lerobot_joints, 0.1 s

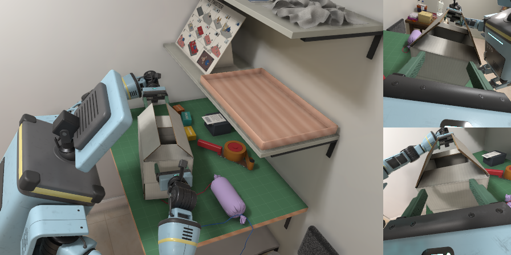R joints 102 53 -52 120 -63 39 -27, 480 -63 1052, 16 97 -20, 99 -16 1, 91. L joints 118 55 -66 56 -22 102 -78, 564 339 1053, -15 -97 -19, -99 15 0, 90. Torso joints 302. Base. Camera 149 -892 1861, 36 73 -58, 92 -39 7
{"right_j1.pos": 101.9, "right_j2.pos": 52.7, "right_j3.pos": -52.5, "right_j4.pos": 120.4, "right_j5.pos": -63.3, "right_j6.pos": 38.9, "right_j7.pos": -27.0, "right_grip.pos": 82, "left_j1.pos": 117.8, "left_j2.pos": 54.6, "left_j3.pos": -65.9, "left_j4.pos": 56.2, "left_j5.pos": -22.4, "left_j6.pos": 102.0, "left_j7.pos": -77.8, "left_grip.pos": 82, "t1.pos": 302.2, "forward.pos": 0.0, "left.pos": 0.0, "turn_left.pos": 0.0}

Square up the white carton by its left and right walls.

{"right_j1.pos": 92.9, "right_j2.pos": 52.5, "right_j3.pos": -53.7, "right_j4.pos": 122.8, "right_j5.pos": -67.3, "right_j6.pos": 29.2, "right_j7.pos": -30.9, "right_grip.pos": 82, "left_j1.pos": 110.6, "left_j2.pos": 53.3, "left_j3.pos": -64.6, "left_j4.pos": 56.0, "left_j5.pos": -19.0, "left_j6.pos": 102.5, "left_j7.pos": -83.6, "left_grip.pos": 82, "t1.pos": 302.3, "forward.pos": -0.1, "left.pos": 0.0, "turn_left.pos": 0.0}
